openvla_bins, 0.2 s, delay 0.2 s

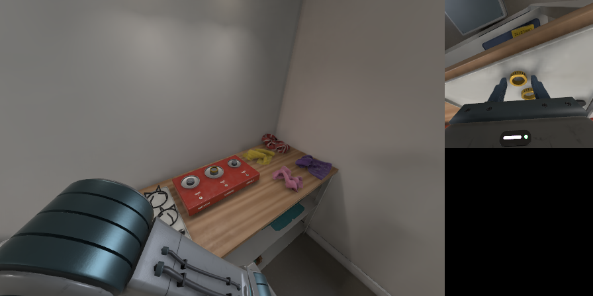R -300 494 514, -10 64 76, -96 14 -24, 52. Base. Camera 711, 0 -86 -51

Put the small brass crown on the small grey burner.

128 128 128 128 128 128 50 128 128 128
